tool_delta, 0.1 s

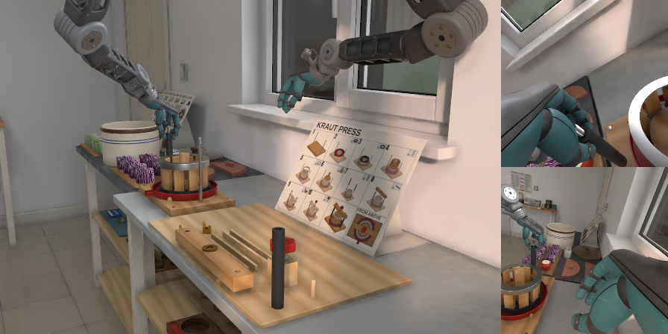R 100 154 1450, -45 89 6, -28 -20 94, 20, tips 15 29 124, 23 64 125, 6 64 126, -10 40 66. L -279 277 1673, 0 100 0, -78 0 -63, 12, tips 15 -34 124, 24 -63 125, 6 -58 124, -10 -43 55. Base. Camera 466, 0 22 97, 100 0 0

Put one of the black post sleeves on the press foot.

R500500500500500500500t500500500i500499500m500500500r500500500 L501501520500500500488t503481493i497516494m500506497r500501501 B500500500
